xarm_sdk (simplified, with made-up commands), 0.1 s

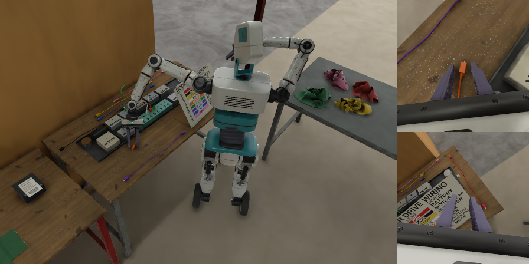R 375 82 363, 40 49 -78, 34 -86 -37, 31. L -204 613 13, -57 -13 -81, -23 97 0, 39. Base. Camera -1443 92 1496, 69 7 -72, 14 -99 5
right.set_servo_cartesian([375.1, 82.1, 362.7, -154.4, -30.7, 7.7])
right.set_gripper_position(206)
left.set_servo_cartesian([-204.3, 612.9, 12.8, 179.9, -35.9, -166.7])
left.set_gripper_position(258)
base.move(0.0, 0.0, 0.0)

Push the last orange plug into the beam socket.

right.set_servo_cartesian([374.9, 82.4, 362.8, -154.4, -30.7, 7.7])
left.set_servo_cartesian([-204.2, 612.9, 11.8, 179.8, -35.9, -166.6])
left.set_gripper_position(0)
